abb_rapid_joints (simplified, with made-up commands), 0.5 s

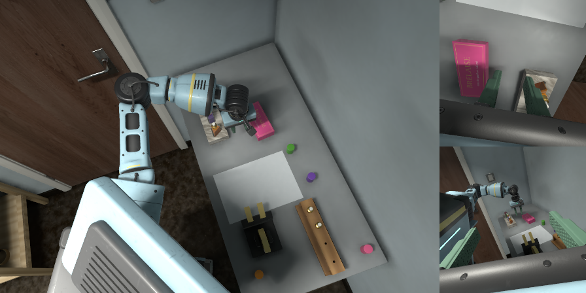R joints 74 31 -22 121 -64 65 -22, 379 -50 442, -15 99 -7, 99 15 -2, 110. L joints 95 110 -84 110 -89 79 -68, 268 606 135, -2 1 -100, -93 -37 1, 35. Torso joints 440. Base. Camera 365 127 1171, -14 36 -92, 99 11 -11
T_ROB_R: MoveAbsJ [74.2,30.6,-21.6,121.3,-63.6,64.6,-21.6], v10, fine, tool0;
T_ROB_R: g_MoveTo 110.0;
T_ROB_L: MoveAbsJ [95.2,110.3,-84.0,110.5,-88.7,79.3,-67.7], v10, fine, tool0;
T_ROB_L: g_MoveTo 35.3;
Set_torso [440.3];
Set_base [0.0,0.0,0.0];

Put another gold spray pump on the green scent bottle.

T_ROB_R: MoveAbsJ [74.1,30.6,-21.6,121.3,-63.5,64.6,-21.6], v10, fine, tool0;
T_ROB_L: MoveAbsJ [94.1,90.3,-77.1,110.6,-92.5,85.6,-31.7], v300, fine, tool0;
T_ROB_L: g_MoveTo 42.3;
Set_base [-0.1,0.0,0.0];
